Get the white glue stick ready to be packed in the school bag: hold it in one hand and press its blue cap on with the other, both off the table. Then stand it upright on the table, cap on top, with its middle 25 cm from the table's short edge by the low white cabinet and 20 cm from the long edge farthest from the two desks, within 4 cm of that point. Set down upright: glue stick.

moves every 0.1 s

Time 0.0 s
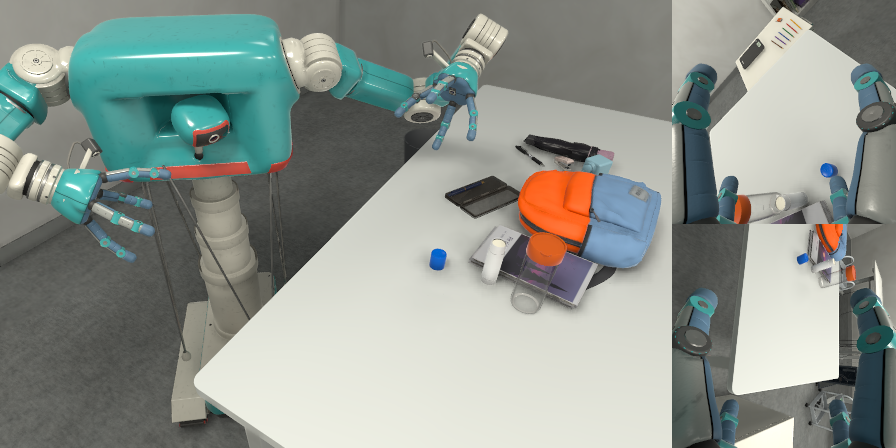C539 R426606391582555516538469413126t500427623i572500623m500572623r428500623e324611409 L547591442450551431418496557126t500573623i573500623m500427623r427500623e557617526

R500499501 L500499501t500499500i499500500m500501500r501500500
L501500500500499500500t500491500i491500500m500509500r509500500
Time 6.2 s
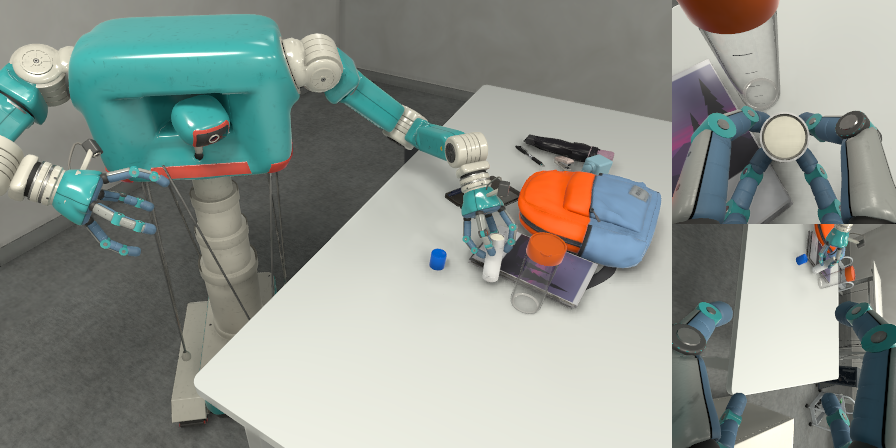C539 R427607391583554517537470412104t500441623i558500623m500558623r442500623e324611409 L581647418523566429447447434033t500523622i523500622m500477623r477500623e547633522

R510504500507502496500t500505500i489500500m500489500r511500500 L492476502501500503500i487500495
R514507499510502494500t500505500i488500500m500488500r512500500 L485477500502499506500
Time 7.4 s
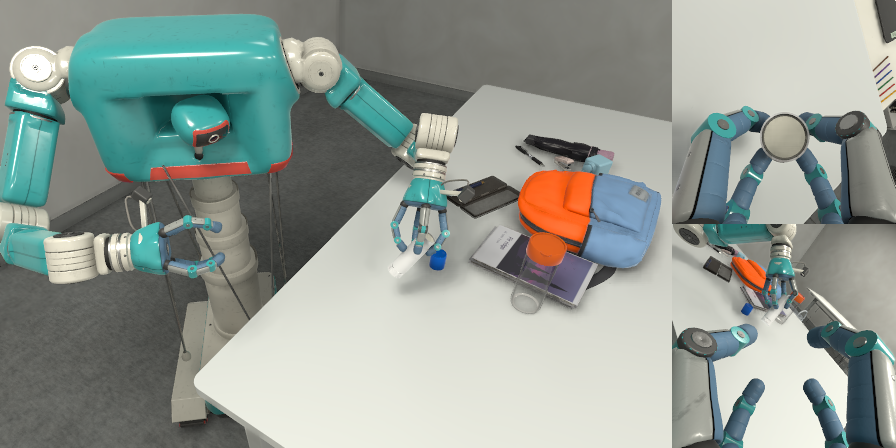C539 R454619388597504523522516404060t500462623i535500622m500535622r465500622e346636419 L537635404481577439496438422033t500523622i523500622m500477623r477500623e551635498

R522510500514503491500 L459488485503497518500
R522510499515503491500t500499500 L459487484503497518500
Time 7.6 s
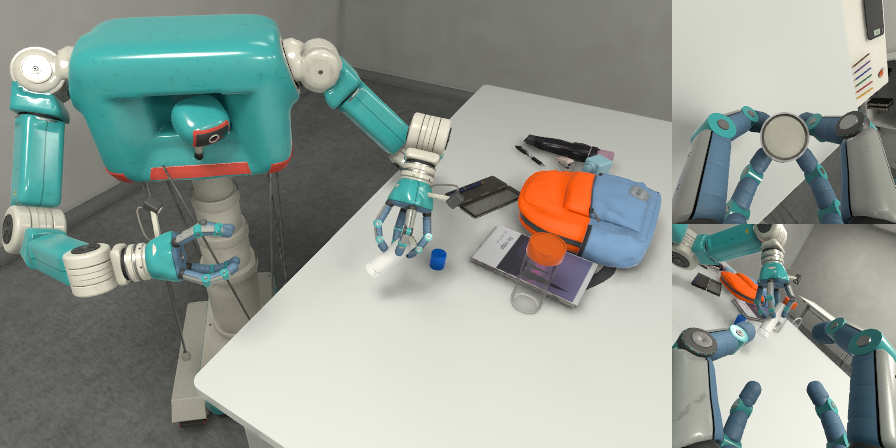C539 R459621388598495521521525406065t500461623i539500623m500539623r461500623e352640423 L527633401472575441506440420033t500523622i523500622m500477623r477500623e550637491

R522510499515503491500 L459486484503497518500
R522510500514504490500 L460484484504497518500
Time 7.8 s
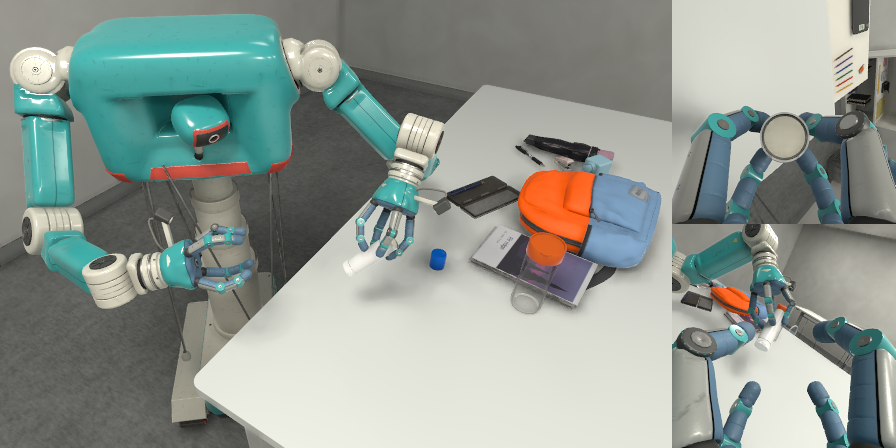C539 R463624387597486517521535409065t500460623i539500623m500539623r461500623e358643427 L518630397463573442516443419033t500523622i523500622m500477623r477500623e547638484

R522510500514504491500 L461483484504497518500e482508468
R522510500514503491500 L461483484503497518500
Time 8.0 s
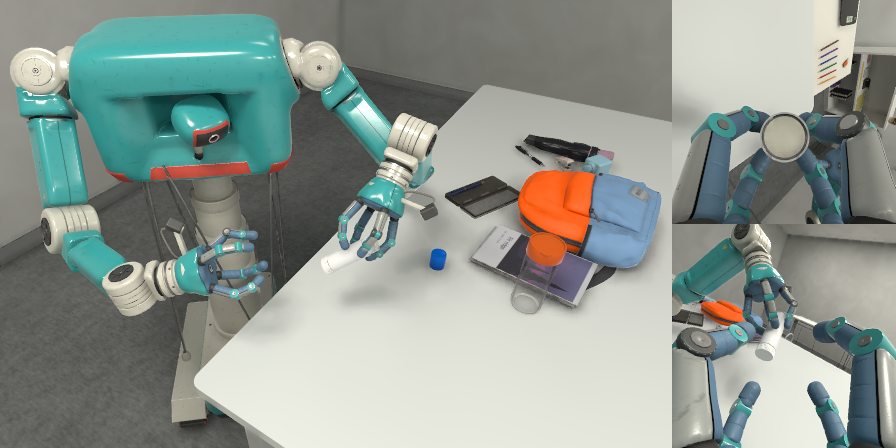C539 R468626387596477513522543412065t500460623i539500623m500539623r461500623e364646431 L509626393455569443526449418033t500523622i523500622m500477623r477500623e544640477

R519508499512503492500 L465484486503497516500
R516507500511503493500 L471485488503497513500
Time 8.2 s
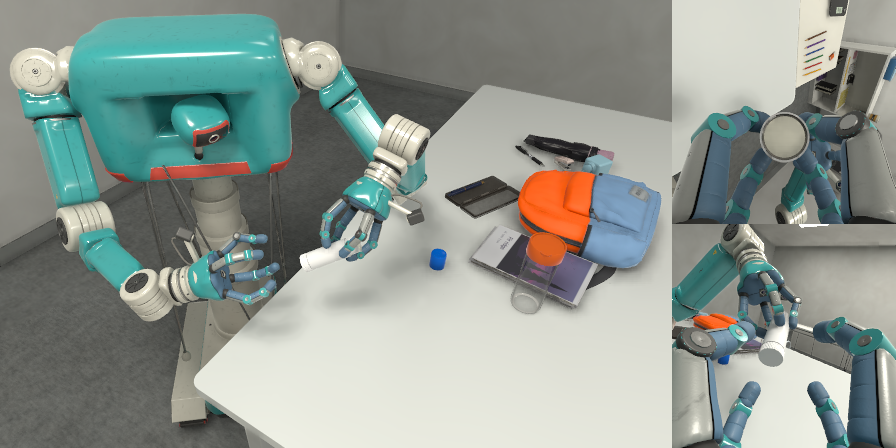C539 R472628386595470508523549416065t500460623i539500623m500539623r461500623e370646434 L502623390448564444533454417033t500523622i523500622m500477623r477500623e540641471

R512504500508502495500 L478488491502498510500
R507502501504501497500 L486492494501499506500
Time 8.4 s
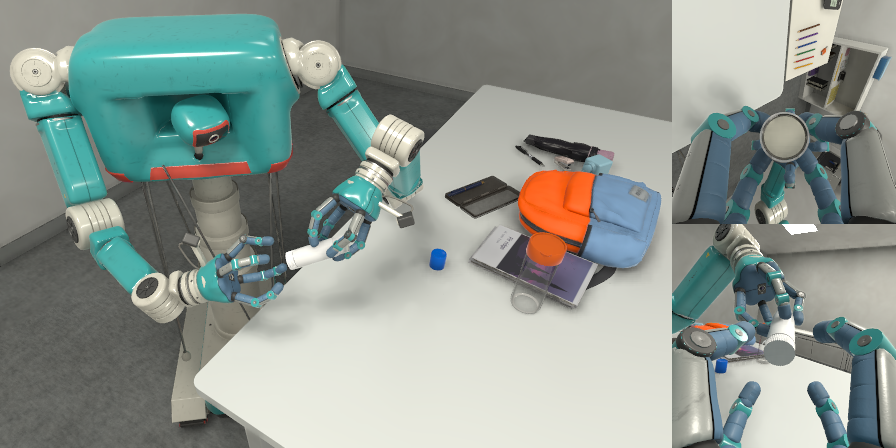C539 R474629386594467506523553418065t500460623i539500623m500539623r461500623e374647436 L498621389445562444536457417033t500523622i523500622m500477623r477500623e537641467

R503500501 L494495498500500503500i487499495m499516493r515499493
Li487499495m499516493r515499493
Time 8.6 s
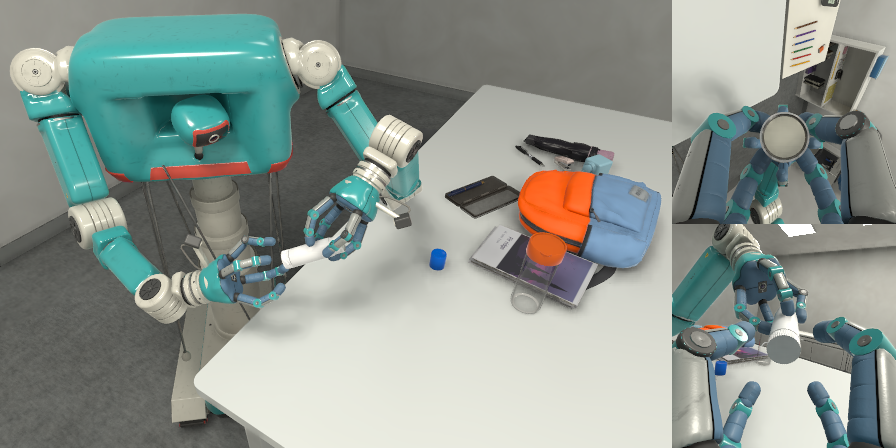C539 R475629386594466505524553419065t500460623i539500623m500539623r461500623e375647437 L497620388444561444538459417033t500523622i523500622m500477623r477500623e536641466

R500499501500500500500 Li487499495m499516493r515499493
Li487499495m499515493r515499493
Li487499495m499515493r515499493
Li487499495m499515493r515499493
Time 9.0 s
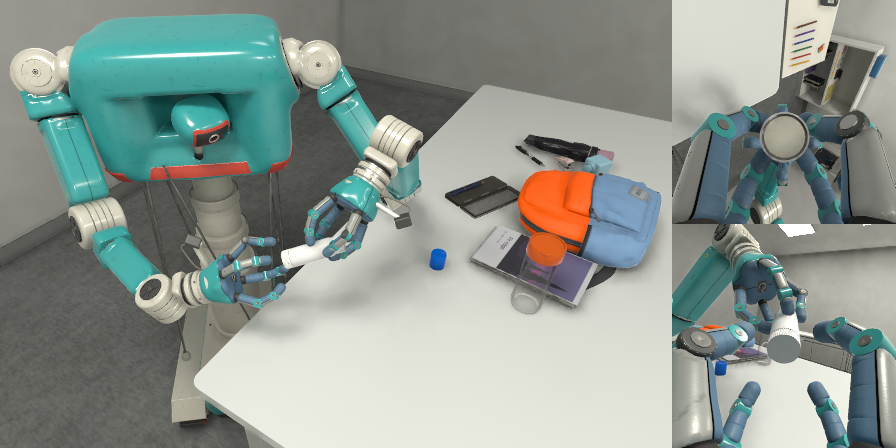C539 R475629386594466505524553419065t500460623i539500623m500539623r461500623e375647437 L497620388444561444538458417033t500523622i523500622m500477623r477500623e536641466

R500498501 Li487499495m499515493r515499493
R500497501 Li487499495m499515493r515499493
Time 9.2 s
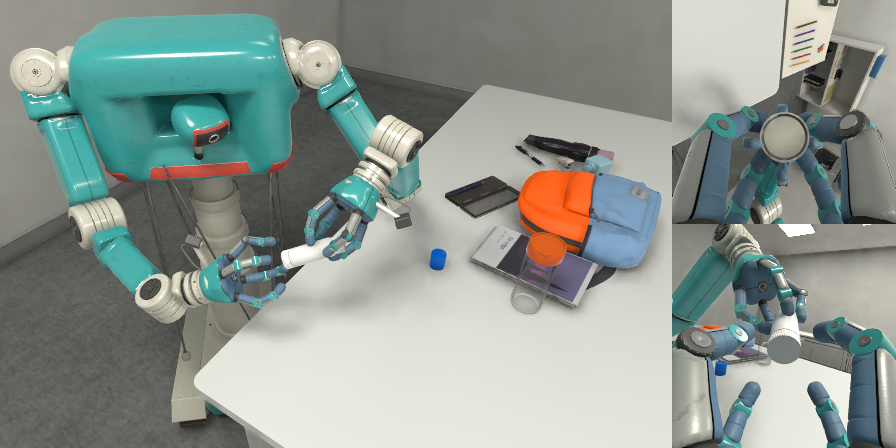C539 R475629386594466505524553419065t500460623i539500623m500539623r461500623e375647437 L497620388444561444538458417033t500523622i523500622m500477623r477500623e536641466

Li488498495m499515493r515499493
Li488498495m499515493r515498493
Li488498495m499515493r515498493
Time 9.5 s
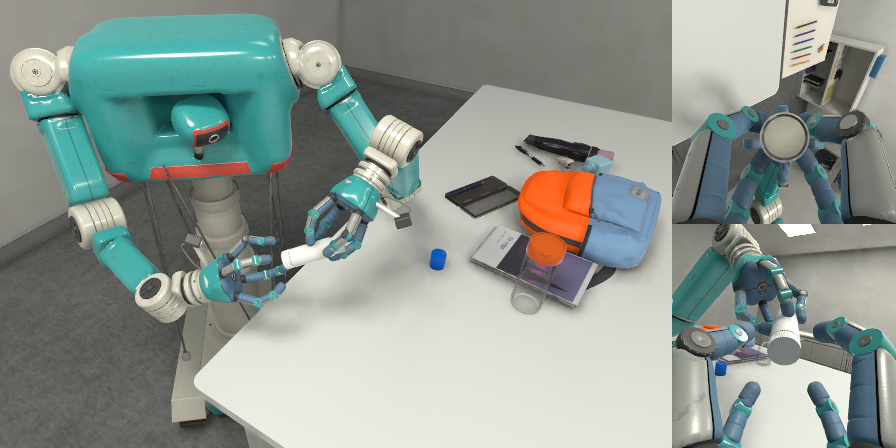C539 R475629386594466505524553419065t500460623i539500623m500539623r461500623e375647437 L497620388444561444538458417033t500523622i523500622m500477623r477500623e536641466

Li488498495m499515493r515498493
Rt500505500i495500500m500495500r505500500 Li488498495m499515493r515498493
R503497501 L501499501500499500500i488498495m499515493r515498493
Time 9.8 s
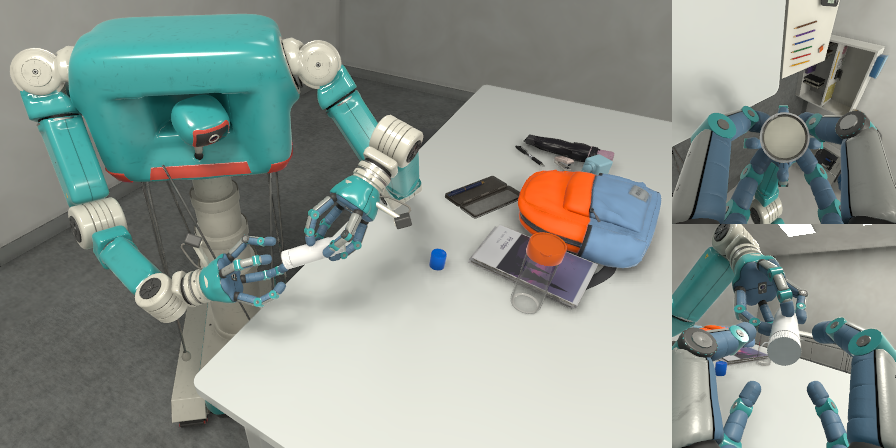C539 R475629386594466505524553419061t500463623i538500623m500538623r462500623e375647437 L497620388444561444538458417033t500523622i523500622m500477623r477500623e536641466

R507496501t500505500i495500500m500495500r505500500e502497496 L502499501i488498496m499515493r515498493
R511494501t500505500i495500500m500495500r505500500e503494492 L502498502499499501500i488498496m499515493r515498493
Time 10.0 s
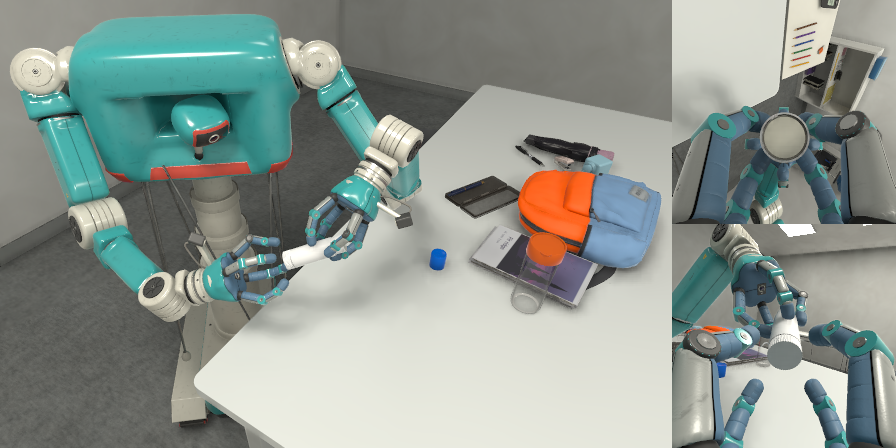C539 R477628387594466505524553419057t500465623i535500623m500535623r465500623e376646436 L497620388444561444538458417033t500523622i523500622m500477623r477500623e536641466

R514493501t500505500i495500500m500495500r505500500e505492491 L502498502i488498496m499515493r515498493
R517492502t500505500i495500500m500495500r505500500e507491491 L501498502500499501500i487498495m499515493r515498493
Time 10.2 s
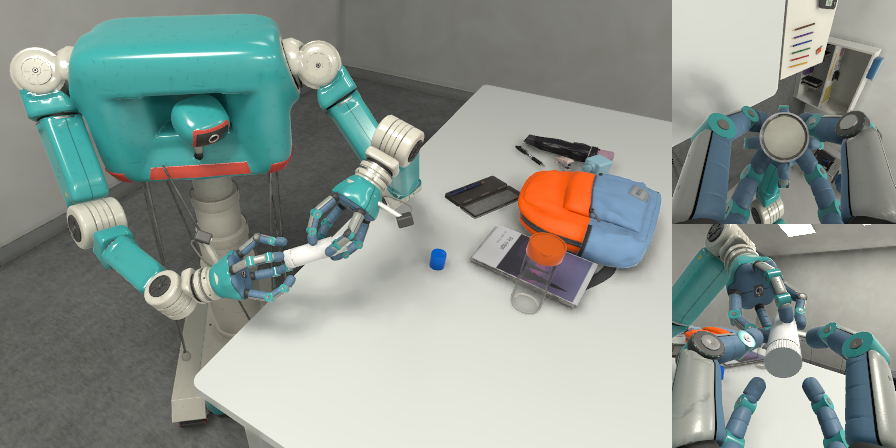C539 R481627387594466505524553419049t500469623i532500623m500532623r468500623e377644434 L498620388444560443539458418033t500523622i523500622m500477623r477500623e536642467

R518493502t500505500i495500500m500495500r505500500e508490491 L501498501t500493497i487498495m499515493r515498493
R516493502t500505500i495500500m500495500r505500500e508490491 Li487498495m499515493r515498493
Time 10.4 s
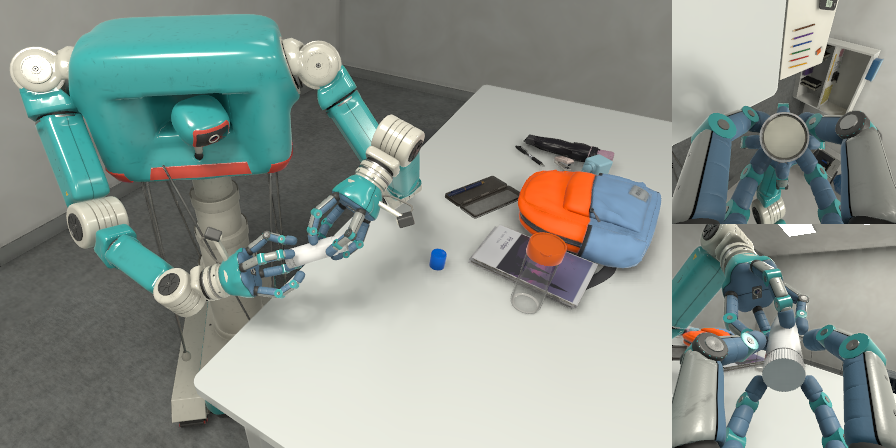C539 R485626387594466505524554419043t500472623i529500623m500529623r471500623e379642432 L498620388444560443540459418033t500523622i523500622m500477623r477500623e536642467

R512494502t500505500i495500500m500495500r505500500e506492493 Li488498495m499515493r515498493
R508496501t500505500i495500500m500495500r505500500e503495495 Li488498495m499515493r515498493
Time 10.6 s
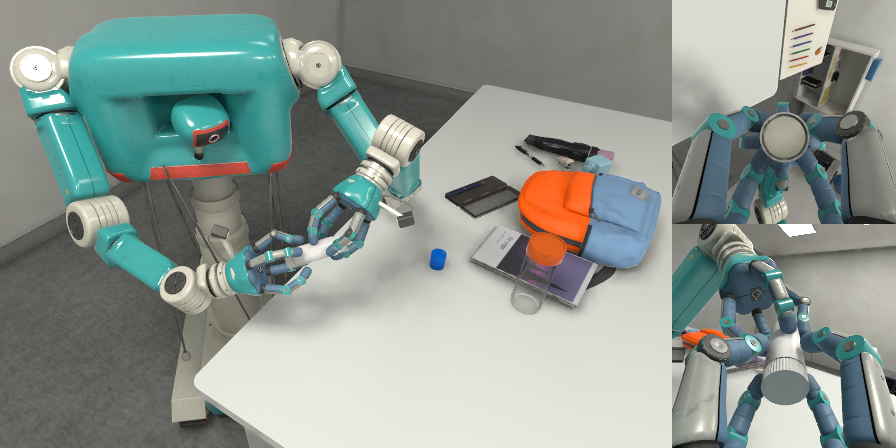C539 R487625387594466505524553419037t500475623i526500623m500526623r474500623e380640431 L498620388444560443540459418033t500523622i523500622m500477623r477500623e536642467

R504497501t500505500i495500500m500495500r505500500e502497497 Li488498495m499515493r515498493
Rt500505500i495500500m500495500r505500500 Li488498496m499515493r515498493
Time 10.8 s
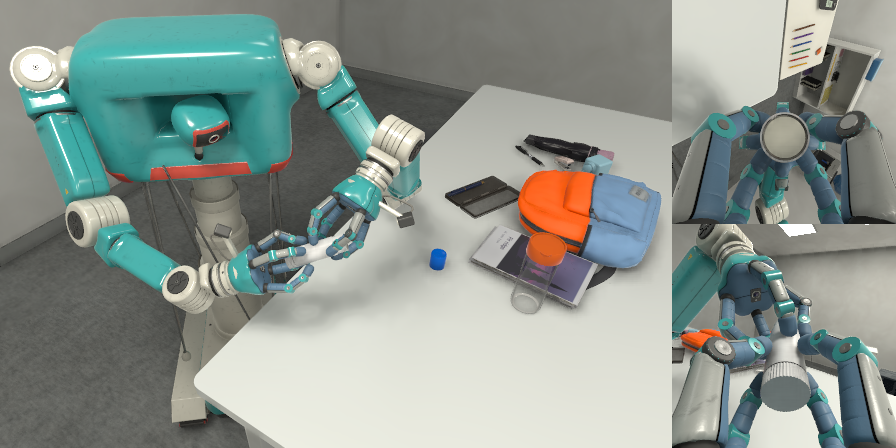C539 R488624387594466505524553419032t500478623i523500623m500523623r477500623e381639430 L498620388444560443540459418033t500523622i523500622m500477623r477500623e536642467

Rt500505500i495500500m500495500r505500500 Li488498496m499515493r515498493
Rt500501500i497500500m500495500r505500500 Li488498496m499515493r515498493
Ri500500499m500500499r505500500 Li488498495m499515493r515498493
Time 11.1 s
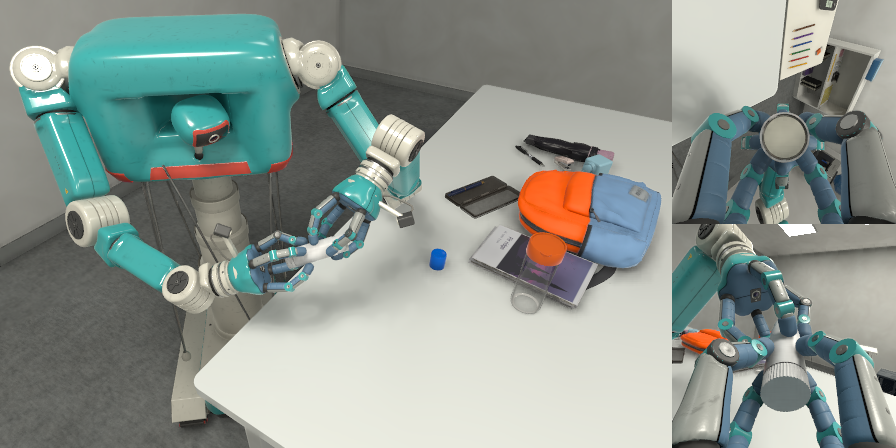C539 R488624387594466505524554419029t500479624i522500624m500521624r480500624e381639430 L498620388444560443540459418033t500523622i523500623m500477623r478500622e536642467

Rt500508497i490500496m500491496r508500497 Li488498495m499515493r515498493
Rt500521489i472500485m500473485r525500485 Li488498495m499515493r515498493
Rt500526484i465500477m500466478r532500477 Li488498496m498515493r515498493
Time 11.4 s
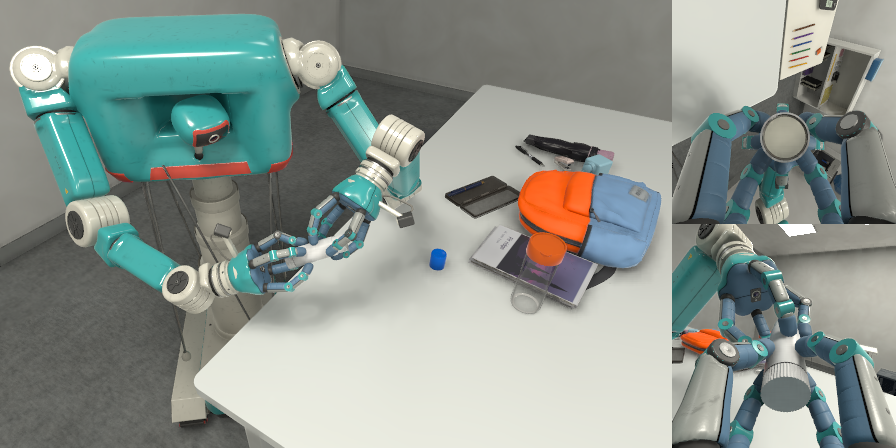C539 R488624387594466505524553419026t500481623i521500623m500520623r481500623e381639430 L498620388444560443540459418033t500523622i523500622m500477623r478500622e536642467

Ri467500478 Li488498496m498515493r515498493
Rr531500479 Li488498495m498515493r515498493
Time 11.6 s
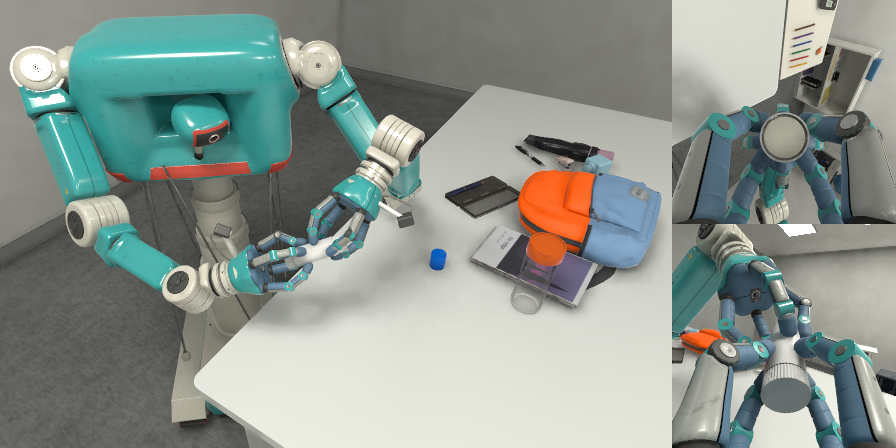C539 R488624387594466505524553419025t500482623i520500623m500520622r482500622e381639430 L498620388444560443540459418033t500523622i523500622m500477622r478500622e536642467

Rt500524486 Li488498495m498515493r515498493
Li488498495m498515493r515498493
Li488498496m498515494r515498494
L501498501t500496499i494499498m499508497r508499497
Lt500499500i499500500m500501500r501500500
L502498501t500501500i501500500m500498500r498500500
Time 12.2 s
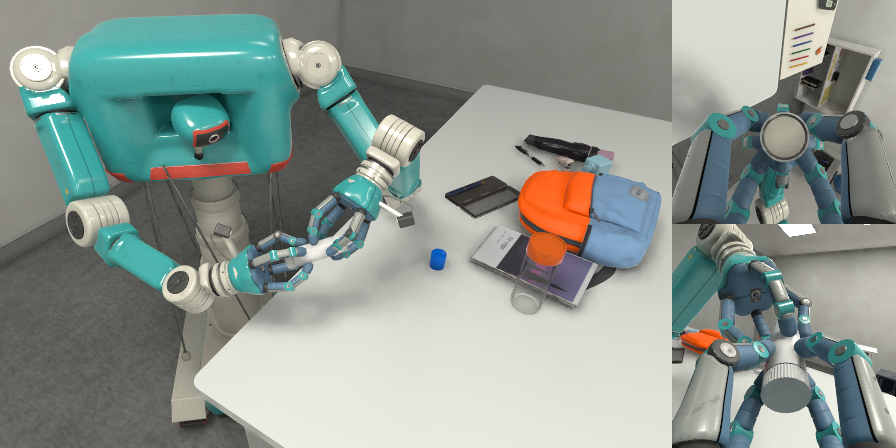C539 R488624387594466505524553419025t500482623i520500623m500520622r482500622e381639430 L498620388444560443540459418033t500524622i523500623m500477623r477500623e536642467

L502498501t500503500i502500500m500497500r497500500
L504497501t500504500i503500500m500496500r496500500
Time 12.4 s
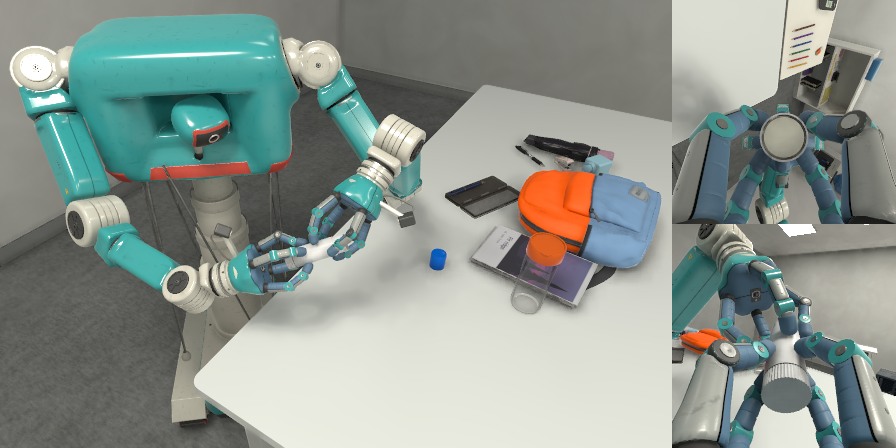C539 R488624387594466505524554419025t500482623i520500623m500520622r482500622e381639430 L499620388444560443540459418037t500525623i525500623m500475623r476500623e536642467

L508495501t500508500i509500500m500492500r491500500
L515493502t500516500i517500500m500484500r483500500
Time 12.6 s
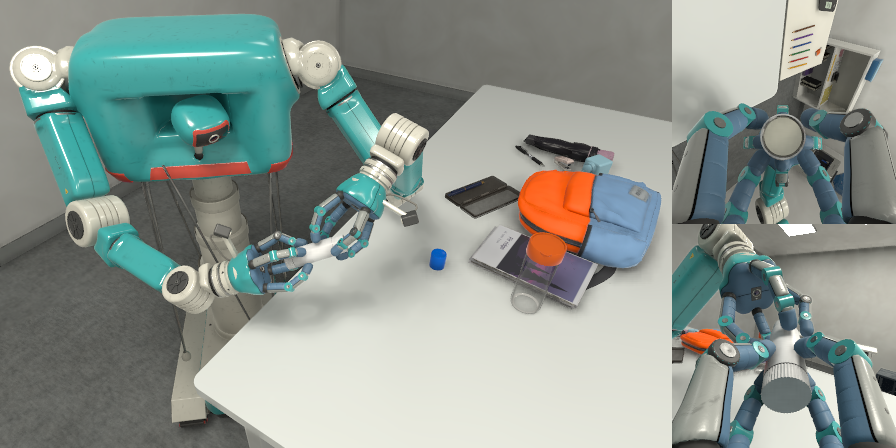C539 R488625387594466505524554419025t500482623i520500623m500520622r482500622e381639430 L500619388444560443540459418043t500529623i528500623m500472623r472500623e537641467

L525490502t500515500i517500500m500484500r484500500
L532490503500500499500r488500500e511492503
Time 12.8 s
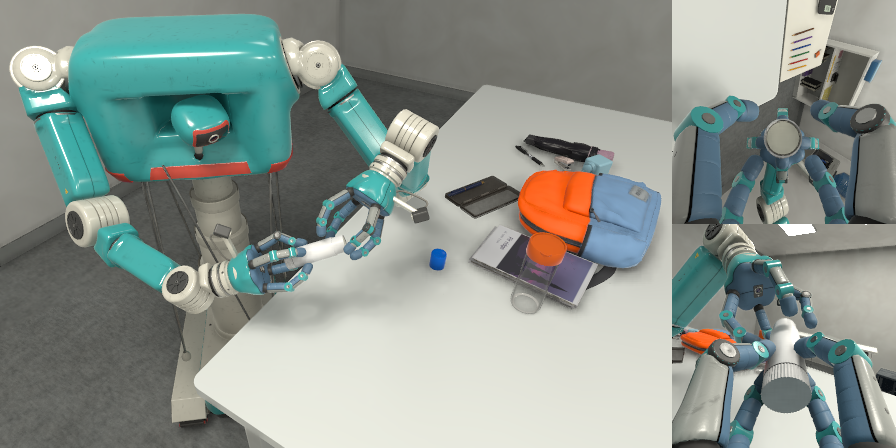C539 R488625387594466505524554419025t500482623i520500623m500520622r482500622e381639430 L505618389444560443540459418064t500540623i539500623m500462623r462500623e540639468

L534492506500501498500
L532498510500501494500m500497500
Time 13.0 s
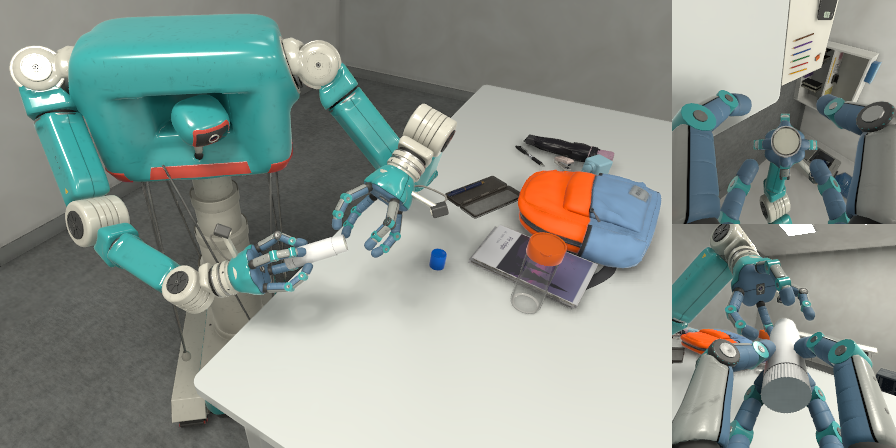C539 R488625387594466505524554419025t500482623i520500623m500520622r482500622e381639430 L513616390445560443539458418073t500543623i543500623m500457623r457500623e542637469

L527508515501502490500
L522517519501503486500
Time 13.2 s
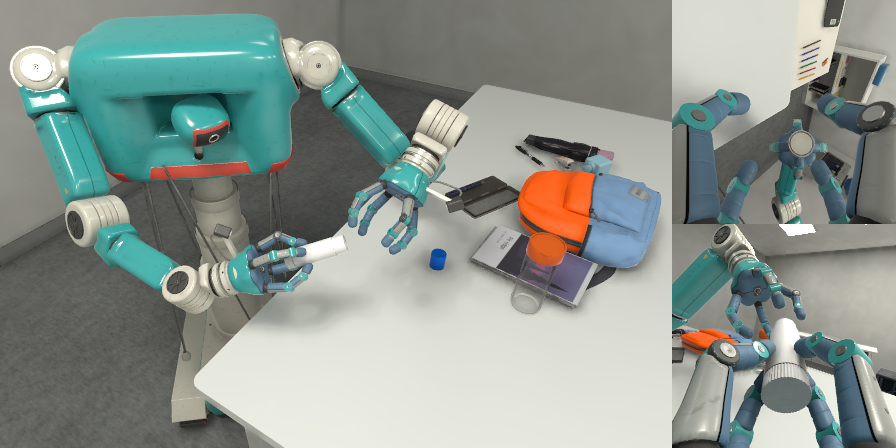C539 R488625387594466505524554419025t500482623i520500623m500520622r482500622e381639430 L519618393448565444535456417074t500544623i544500623m500456623r456500623e546636473

L519523522502504483500e516494530
L518525524502504482500e519490535
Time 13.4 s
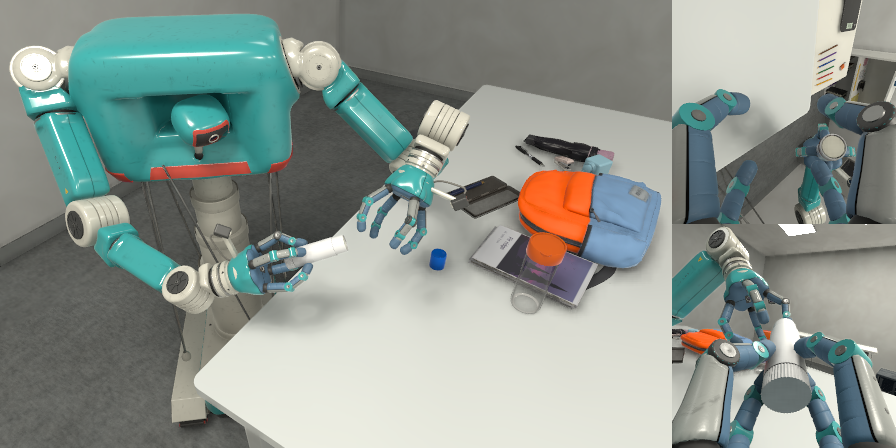C539 R488625387594466505524554419025t500482623i520500623m500520622r482500622e381639430 L524623397456572446526453416074t500544623i544500623m500456623r456500623e549635479

L519525524502504482500
L520523524502504482500
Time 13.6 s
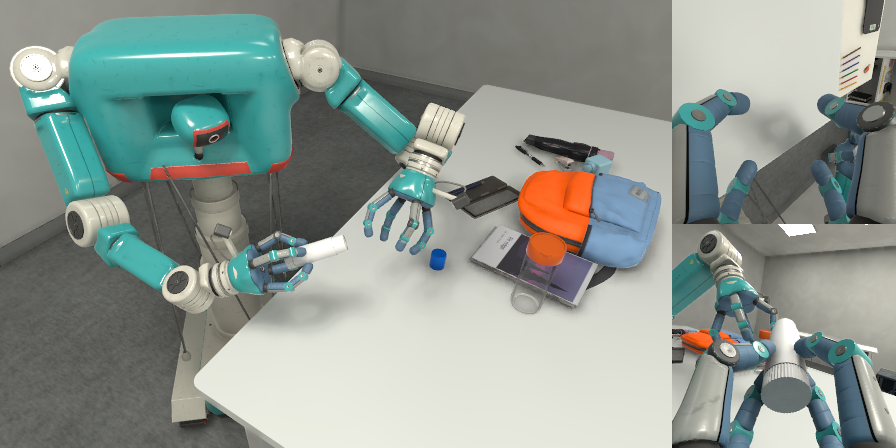C539 R488625387594466505524554419025t500482623i520500623m500520622r482500622e381639430 L528629403465578448517451414074t500544623i544500623m500456623r456500623e552633487

L520521524502504481500
L521520524502504481500
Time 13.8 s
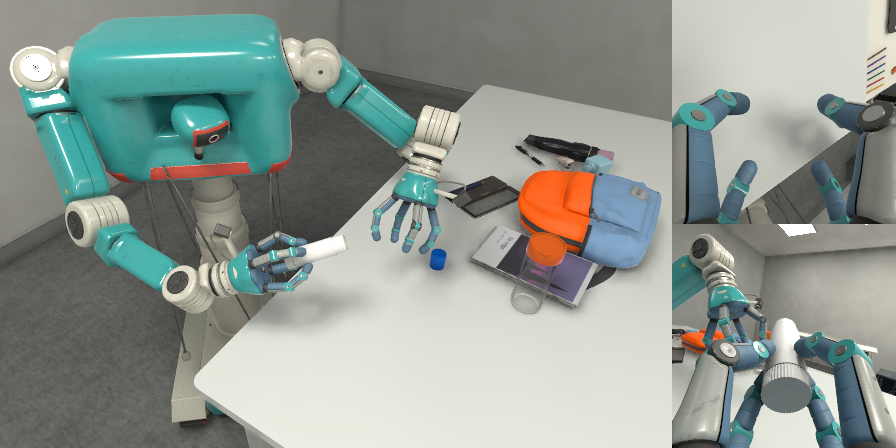C539 R488624387594466505524554419025t500482623i520500623m500520622r482500622e381639430 L533634408475583451507451413074t500544623i544500623m500456623r456500623e554631493

L522518523502504482500
L523516522502504482500
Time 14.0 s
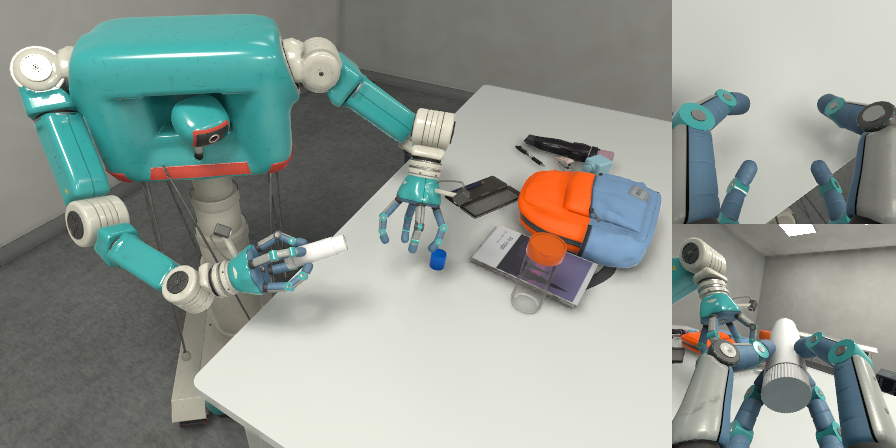C539 R488624387594466505524553419025t500482623i520500623m500520622r482500622e381639430 L538639413485587453498452412074t500544623i544500623m500456623r456500623e555630500

L523514522501504481500
L523513522501504481500e500494528
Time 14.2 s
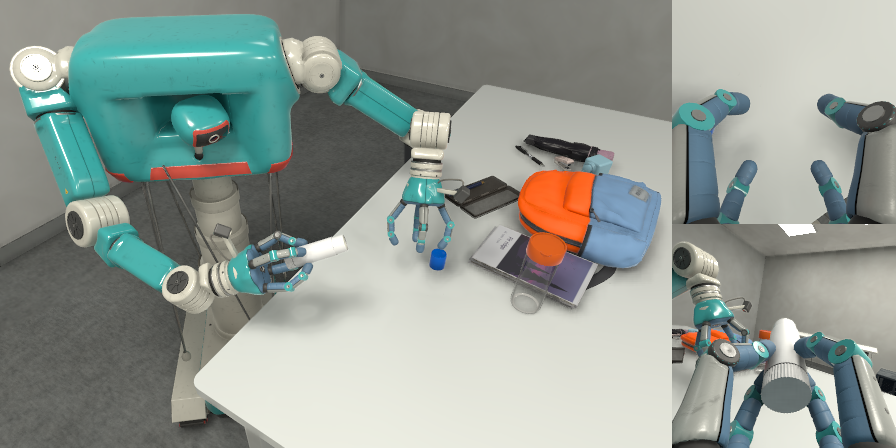C539 R488625387594466505524554419025t500482623i520500623m500520622r482500622e381639430 L543642417496589454488454412074t500544623i544500623m500456623r456500623e556628506

L523511522502503482500
L522509520502503483500
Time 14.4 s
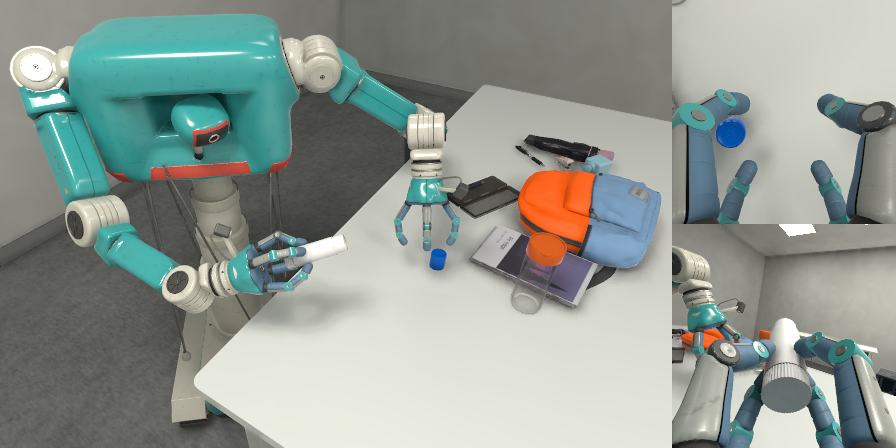C539 R488624387594466505524553419025t500482623i520500623m500520622r482500622e381639430 L549645422508589455480457412074t500544623i544500623m500456623r456500623e556627512

Rm501468479 L520507518502503484500
L516504514501503487500
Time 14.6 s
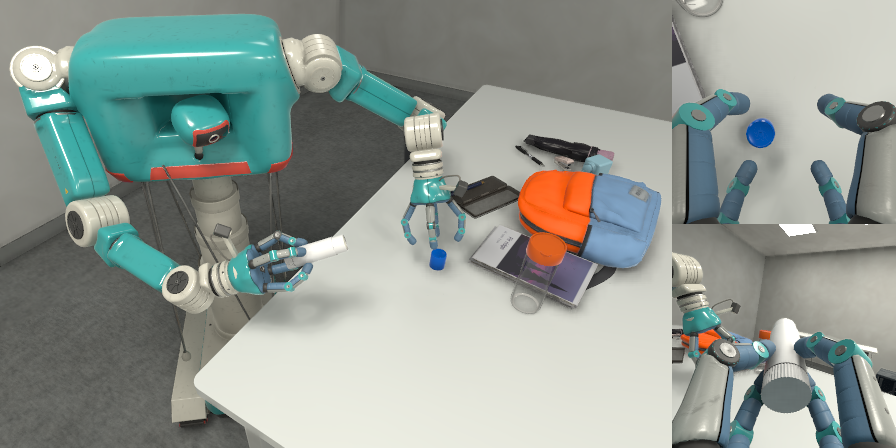C539 R488624387594466505524554419025t500482623i520500623m500520622r482500622e381639430 L554647426518588456473461412074t500544623i544500623m500456623r456500623e556624517

L511502509501502492500
L506501506501501495500
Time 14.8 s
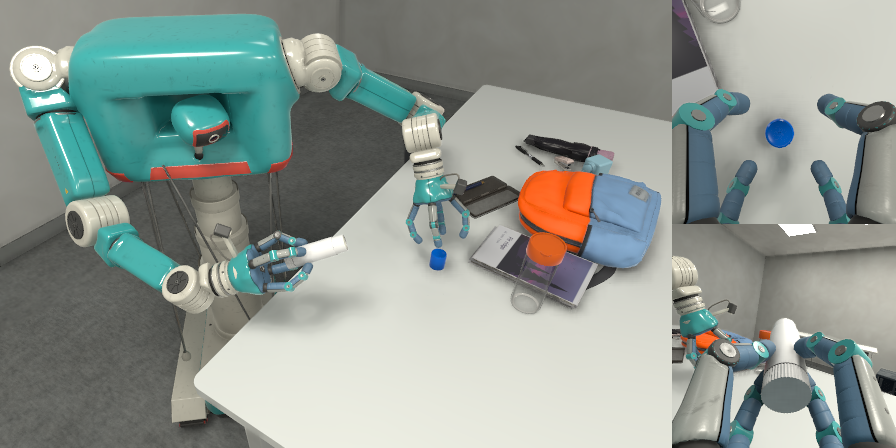C539 R488624387594466505524554419025t500482623i520500623m500520622r482500622e381639430 L556648428523587456468464412074t500544623i544500623m500456623r456500623e556623520

L502500502500500498500
L500499501
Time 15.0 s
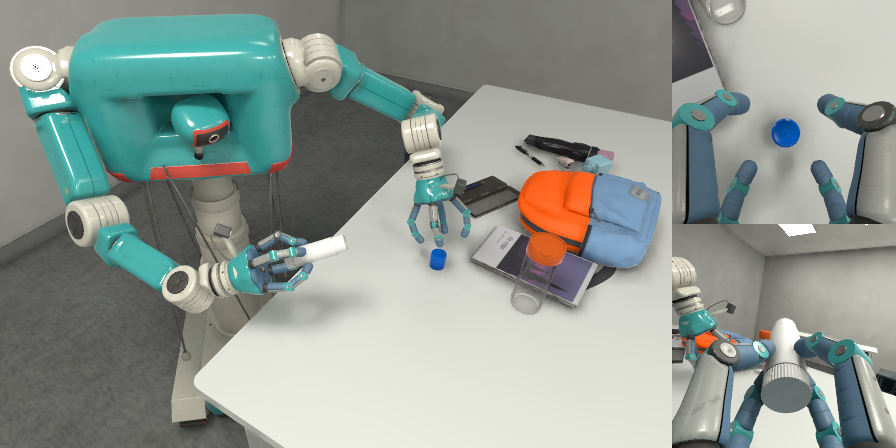C539 R488624387594466505524554419025t500482623i520500623m500520622r482500622e381639430 L557648429524587456467465412074t500544623i544500623m500456623r456500623e556623521

Ri468500479m501468479
Rm501468479
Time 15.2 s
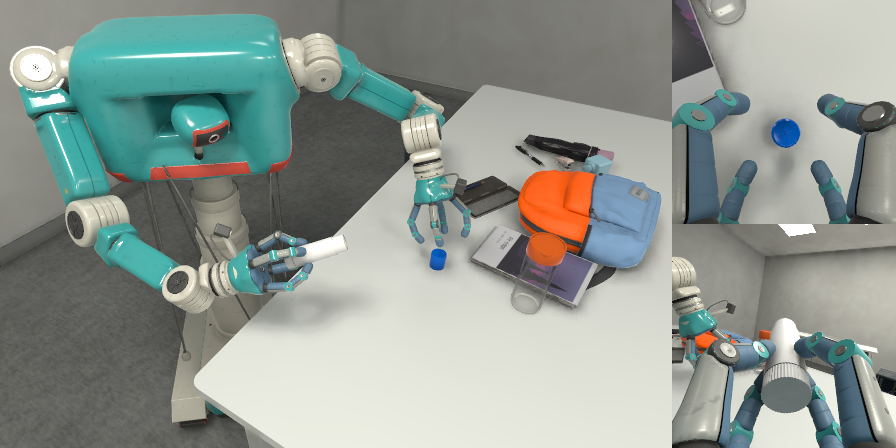C539 R488624387594466505524554419025t500482623i520500623m500520622r482500622e381639430 L557648429524586456468465412074t500544623i544500623m500456623r456500623e556623521

Rm501468479 L499501500t500495500i495500500m500505500r505500500
Rm501468479 L499504500
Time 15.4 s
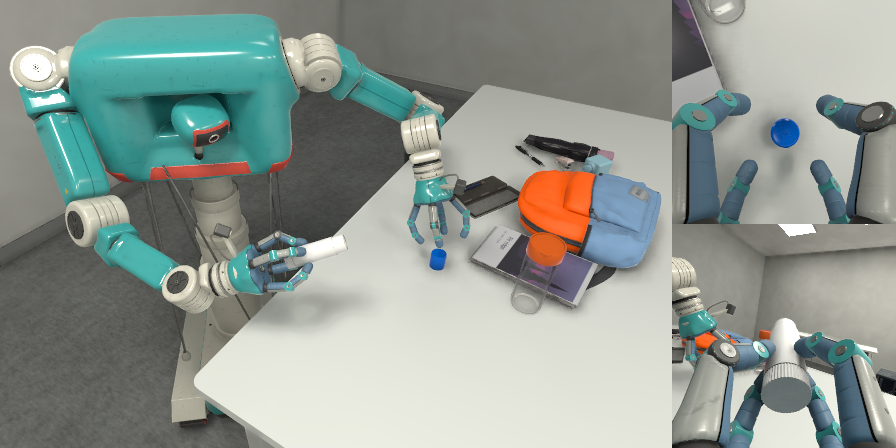C539 R488624387594466505524554419025t500482623i520500623m500520622r482500622e381639430 L557649429524587456468465412070t500541623i542500623m500458623r458500623e556623521

Rm501468479 L499509500t500495500i495500500m500505500r505500500
Rm501468479 L499515500t500496500i495500500m500505500r505500500
